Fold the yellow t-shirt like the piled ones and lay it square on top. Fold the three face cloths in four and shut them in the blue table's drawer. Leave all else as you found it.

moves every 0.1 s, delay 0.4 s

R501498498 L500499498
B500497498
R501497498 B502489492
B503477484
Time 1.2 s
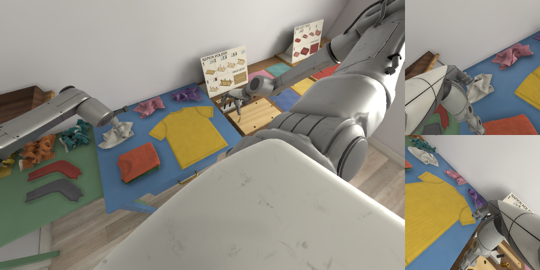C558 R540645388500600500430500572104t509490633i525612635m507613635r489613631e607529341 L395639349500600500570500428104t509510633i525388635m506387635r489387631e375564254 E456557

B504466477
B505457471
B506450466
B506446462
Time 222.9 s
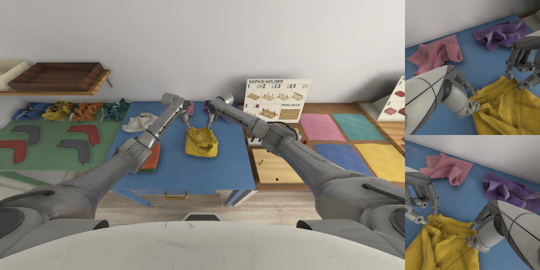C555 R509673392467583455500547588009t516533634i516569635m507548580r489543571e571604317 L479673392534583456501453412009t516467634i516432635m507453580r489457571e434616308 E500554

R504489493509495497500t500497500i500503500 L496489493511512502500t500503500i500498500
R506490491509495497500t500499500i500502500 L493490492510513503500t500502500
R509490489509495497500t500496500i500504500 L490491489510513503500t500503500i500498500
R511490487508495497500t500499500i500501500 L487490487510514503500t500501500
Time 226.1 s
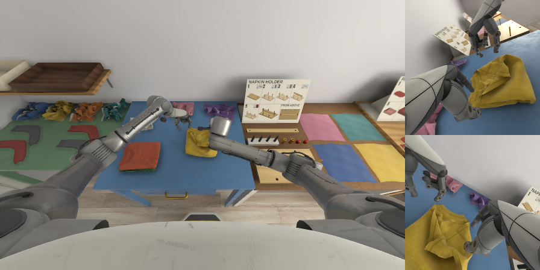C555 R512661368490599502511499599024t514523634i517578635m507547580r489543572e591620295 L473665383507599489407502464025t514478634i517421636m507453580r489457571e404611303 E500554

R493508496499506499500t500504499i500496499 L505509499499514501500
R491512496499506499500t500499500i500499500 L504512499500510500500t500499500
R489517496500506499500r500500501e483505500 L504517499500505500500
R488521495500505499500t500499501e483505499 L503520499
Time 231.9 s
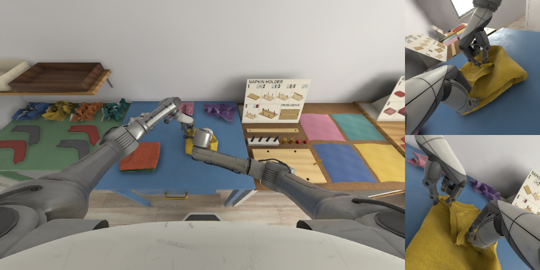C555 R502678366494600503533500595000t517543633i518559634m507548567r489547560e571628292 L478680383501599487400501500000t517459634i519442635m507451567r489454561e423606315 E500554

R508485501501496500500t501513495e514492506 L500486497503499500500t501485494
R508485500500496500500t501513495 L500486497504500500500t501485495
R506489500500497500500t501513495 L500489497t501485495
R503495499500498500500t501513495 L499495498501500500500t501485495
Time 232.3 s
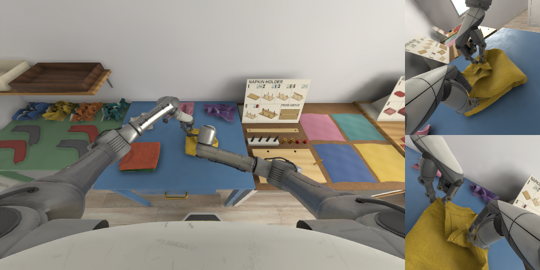C555 R505672366494600502526499597000t517543633i518559634m507548567r489547560e577627293 L477674382500600492400500498000t517459633i519442635m507451567r489454561e416607312 E500554

Rt501513495 L500499499t501485494
Rt501513495 Lt501485494
Rt501513495 Lt501485494
Rt501513495 Lt501485494
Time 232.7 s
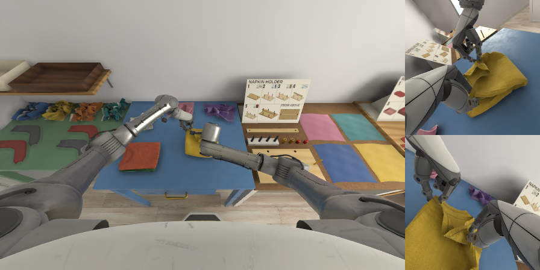C555 R508667367494600503521499598000t517543633i518559634m507548567r489547560e582624295 L477670382500600497400500498000t517459634i519442635m507451567r489454561e411608310 E500554

Rt501513495 Lt501485495
Rt501513495 Lt501485495
Rt501513495 Lt501485495
Rt501513495 Lt501485494
Rt501513495 Lt501485494
R502495499500497500500t501513495 L500493496502499500500t501485494
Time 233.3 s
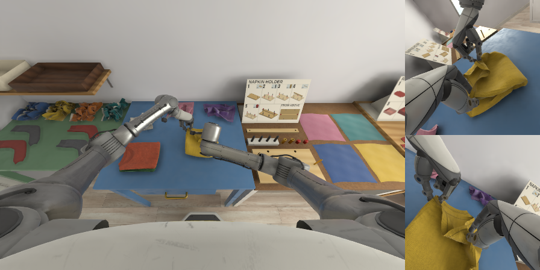C555 R508667366494600503520499598000t517543633i518559634m507548567r489547560e582624295 L477670382500600496400500498000t517458634i519442635m507451567r489454561e411608310 E500554

R505488499501492501500t501513495 L499485491505499500500t501485494
R507483498501489501500t501513495 L498480487507499499500t501485495
R507482496501488500500t501513495 L498479485508498499500t501485495
R506483496501488500500t501513495 L498480484508498499500t501485495
R505484496501488500500t501513495 L499482483507499499500t501485494
R505485496501488501500t501513495 L499483482507499499500t501485494
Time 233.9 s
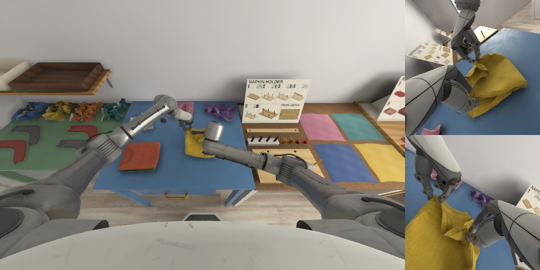C555 R509664366493600503513498599000t517543633i518559634m507548567r489547560e585623295 L477666380500600501400500497000t517459633i519442635m507451567r489454561e408608308 E500554

R505486495501488501500t501513495e519486504 L499484481507498499500t501485494
R505486493501488501500t501513495 L500485479508498499500t501485494
R504487491502487501500t501513495 L500487479508499499500t501485495
R503488488503486501500t501513495 L500489478508500499500t501485495
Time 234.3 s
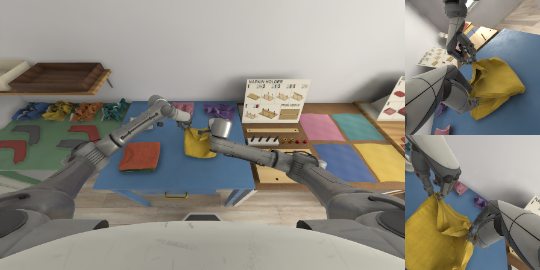C555 R511658365493600503495497600000t517543633i518559634m507548567r489547560e593619296 L476658374501599513400502495000t517458634i519442635m507451567r489454561e399611301 E500554

R503488485504485502500t501513495 L499489477508499499500t501485495
R503489482503486502500t501513495 L500489477508499499500t501485494
R503490479503486502500t501513495 L500490476508499499500t501485494
R502491478503487502500t501513495 L500492476507499500500t501485494i502515494
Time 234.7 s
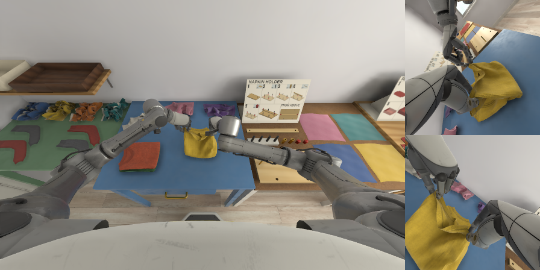C555 R513652362491599504477494597000t517543633i518559634m507548567r489547560e602614296 L476652366502597524400504493000t517459634i519442635m507451567r489454561e392614292 E500554

R502492477503487502500t501513495 L500493476507500500500t501485495
R502493477503487502500t501513495e519489493 L500494477507500499500t501485495
R502494476503487501500t501513495e519488493 L500495476507499499500t501485495
R502495477503487501500t501513495e517489492 L501497475507499499500t501485494
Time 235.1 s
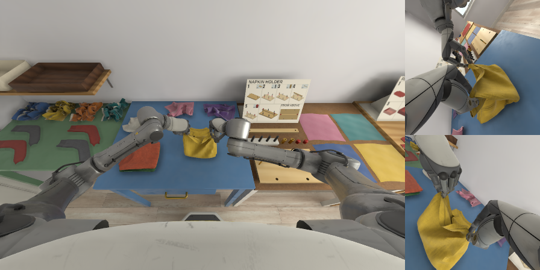C555 R513648355487599507457488590000t517543633i518559634m507548567r489547560e611610293 L475648357503593536401506492000t517459634i519442635m507451567r489454561e387617282 E500554

R502497477504487501500t501513495e516490491 L501498474508499499500t501485494
R501500477504487501500t501513495 L500500475508500499500t501485494
R501502477504487501500t501513495 L500502475508500499500t501485494
R501504478504488500500t501513495 L500504475507499499500t501485494
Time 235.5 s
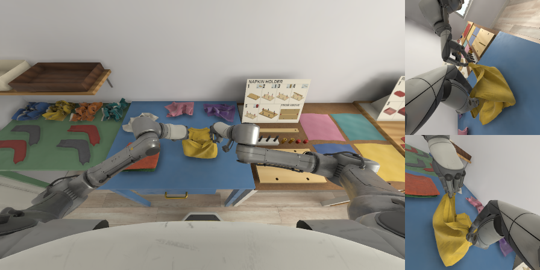C555 R514645346484598510441483579000t517543633i518559634m507548567r489547560e619606289 L475645348504589545401508491000t517459634i518442635m507451567r489454561e384621272 E500554

R501504479504489500500t501513495 L500505475507499499500t501485495
R500506479504489500500t501513495 L500507476507499499500t501484495
R500507479504489500500t501513495 L500508476507500499500t501484495
R501508479504490499500t501513495 L500509477507500499500t501485494
